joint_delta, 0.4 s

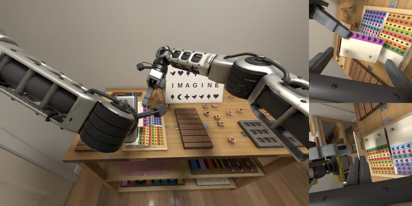R joints 93 7 -96 50 -37 98 -35, 445 24 162, -62 41 -67, 73 -1 -68, 1. L joints 114 22 -109 140 55 -90 32, 378 61 159, 73 -1 -68, -68 0 -73, 110. Torso joints 408. Base. Head -2 40. Camera 125 -3 430, 76 -3 -65, -3 -100 0

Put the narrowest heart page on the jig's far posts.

R500502500504498496500499 L501499485491491514499500 B500500500
